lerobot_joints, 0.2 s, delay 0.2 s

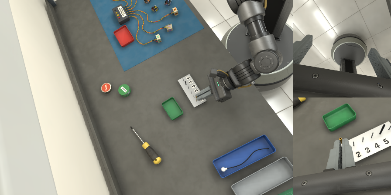R joints 97 -18 -148 39 -81 2 -153, 725 -204 64, 41 -70 -59, -87 -50 0, 3. L joints 131 18 -129 80 -74 42 144, 584 245 224, 0 0 -100, 0 -100 0, 110. Torso joints 654. Camera 1055 -70 984, -26 -34 -90, -34 91 -24
{"right_j1.pos": 97.4, "right_j2.pos": -18.1, "right_j3.pos": -147.8, "right_j4.pos": 38.7, "right_j5.pos": -81.3, "right_j6.pos": 2.3, "right_j7.pos": -153.4, "right_grip.pos": 3, "left_j1.pos": 131.2, "left_j2.pos": 18.5, "left_j3.pos": -128.9, "left_j4.pos": 80.4, "left_j5.pos": -74.3, "left_j6.pos": 42.0, "left_j7.pos": 144.2, "left_grip.pos": 100, "t1.pos": 653.6}

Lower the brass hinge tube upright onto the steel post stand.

{"right_j1.pos": 96.0, "right_j2.pos": -18.6, "right_j3.pos": -147.8, "right_j4.pos": 36.5, "right_j5.pos": -81.7, "right_j6.pos": 1.6, "right_j7.pos": -154.6, "right_grip.pos": 0, "left_j1.pos": 131.2, "left_j2.pos": 18.5, "left_j3.pos": -128.9, "left_j4.pos": 80.4, "left_j5.pos": -74.3, "left_j6.pos": 42.0, "left_j7.pos": 144.2, "left_grip.pos": 100, "t1.pos": 653.6}
